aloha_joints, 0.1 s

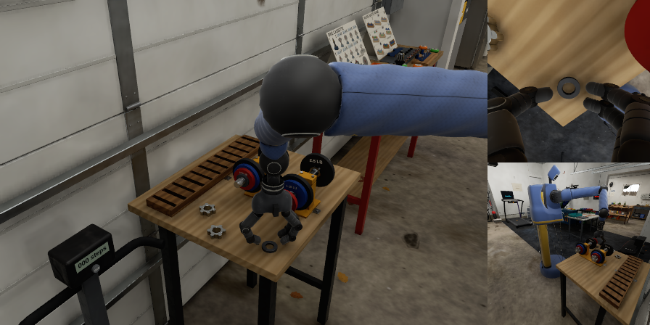R joints 100 16 116 117 59 -3 -14, 362 -724 28, 0 0 -100, -90 43 0, 52, tips 0 -38 162, 15 37 163, -15 37 163. Torso joints 738. Base. Camera 985 -23 831, -52 -69 -50, -80 60 1
[1.751, 0.286, 2.031, 2.034, 1.026, -0.058, -0.243, 0.34, 0.000, -0.038, 0.162, 0.015, 0.037, 0.163, -0.015, 0.037, 0.163, 0.738, 0.000, 0.000, 0.000]

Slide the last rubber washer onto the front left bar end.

[1.731, 0.293, 2.051, 2.017, 1.018, -0.072, -0.231, 0.34, 0.000, -0.038, 0.162, 0.015, 0.038, 0.163, -0.015, 0.037, 0.163, 0.738, 0.000, 0.000, 0.000]
